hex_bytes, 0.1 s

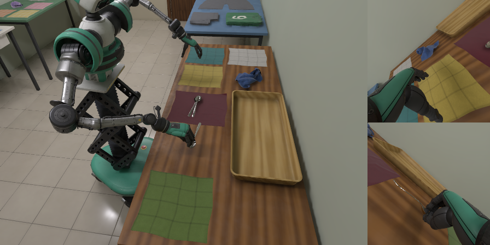R -6 833 817, 35 94 -2, 94 -35 -2, 0, tips 16 39 124, 20 54 125, 4 50 125, -12 50 122, -27 50 109. L 24 757 1523, 0 100 0, -99 0 16, 96, tips 15 12 123, 21 -106 124, 4 -106 125, -13 -107 122, -28 -104 102. Base. Camera 1680, -2 66 75, 100 3 0

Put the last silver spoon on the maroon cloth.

90E81A7F67E87FF7CEFFF800800800800800800800800800800800800800800800800800800800800800000800800800800800800800800800800800800800800800800800800
